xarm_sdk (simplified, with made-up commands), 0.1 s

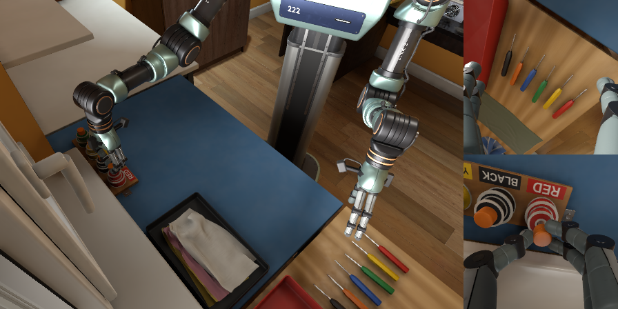R 599 -439 92, 9 -2 -100, 19 98 0, 12, tips 0 -16 146, 12 13 147, -12 15 147. L 534 235 165, 40 0 -92, -92 0 -40, 126, tips 0 75 145, 12 -74 147, -12 -74 147. Base. Camera 1006 56 837, -61 -19 -77, -36 93 5
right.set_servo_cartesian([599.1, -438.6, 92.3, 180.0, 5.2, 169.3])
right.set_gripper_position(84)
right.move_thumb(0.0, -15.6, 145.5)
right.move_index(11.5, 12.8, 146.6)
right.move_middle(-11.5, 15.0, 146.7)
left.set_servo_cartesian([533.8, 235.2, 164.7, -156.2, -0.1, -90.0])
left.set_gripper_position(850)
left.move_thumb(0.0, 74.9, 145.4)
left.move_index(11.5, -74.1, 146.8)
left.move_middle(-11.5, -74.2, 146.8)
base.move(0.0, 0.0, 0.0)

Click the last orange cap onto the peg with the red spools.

right.set_servo_cartesian([598.2, -439.0, 89.7, 180.3, 5.1, 169.3])
right.set_gripper_position(0)
right.move_thumb(0.0, -7.2, 142.5)
right.move_index(11.5, 7.7, 144.6)
right.move_middle(-11.5, 7.5, 144.4)
left.set_servo_cartesian([533.9, 235.3, 164.7, -156.2, -0.1, -90.0])
left.move_thumb(0.0, 75.2, 145.5)
left.move_index(11.5, -73.4, 146.0)
left.move_middle(-11.5, -73.7, 146.7)
base.move(0.0, 0.1, 0.0)
